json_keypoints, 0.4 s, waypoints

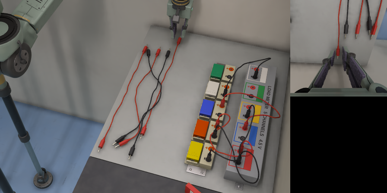R 766 287 61, 1 3 -100, -96 28 0, 22. Base. Camera 621 -873 1084, 1 64 -77, 100 -2 -1
{"arm": {"points": [764.1, 282.9, 181.1, 785.6, 281.2, 61.2, 745.6, 292.7, 61.1]}, "base": [0.0, 0.0, 0.000]}

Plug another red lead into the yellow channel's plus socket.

{"arm": {"points": [765.3, 280.9, 137.5, 787.0, 280.9, 17.6, 747.5, 293.9, 17.7]}, "base": [0.1, 0.0, 0.000]}
